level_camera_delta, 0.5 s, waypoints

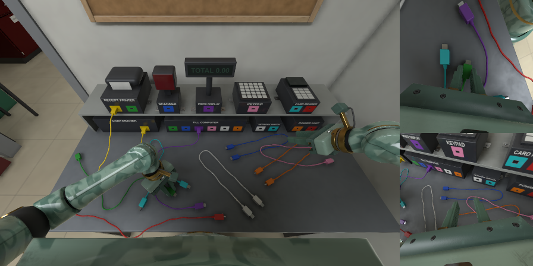R 332 433 308, -36 73 58, 85 -1 53, 35. L -114 610 179, 28 94 -21, -60 1 -80, 18. Base. Head 0 53. Camera 629, 0 80 60, 100 0 0

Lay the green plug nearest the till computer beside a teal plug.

R500500500 L499503497500501501496 B500500500
